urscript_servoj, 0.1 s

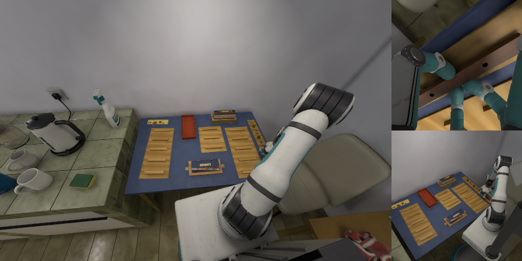R joints 56 43 109 3 27 -139, 346 -413 10, 3 -1 -100, 17 99 0, 17, tips 0 -17 132, 106 -34 135, 9 13 132, -9 13 132, -99 -32 140. Torso joints 703. Base. Camera 15 165 844, 62 -16 -77, -24 -97 0
servoj([0.9761, 0.7538, 1.8980, 0.0462, 0.4638, -2.4206])
rq_move(227)
set_thumb([0.000, -0.017, 0.132])
set_index([0.106, -0.034, 0.135])
set_middle([0.009, 0.013, 0.132])
set_ring([-0.009, 0.013, 0.132])
set_little([-0.099, -0.032, 0.140])
set_torso([0.703])
set_base([0.000, 0.000, 0.0000])

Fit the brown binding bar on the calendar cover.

servoj([0.9760, 0.7203, 1.9086, 0.0513, 0.4852, -2.4252])
rq_move(251)
set_thumb([0.000, -0.015, 0.130])
set_index([0.100, -0.032, 0.140])
set_middle([0.009, 0.012, 0.130])
set_ring([-0.009, 0.012, 0.131])
set_little([-0.102, -0.034, 0.138])
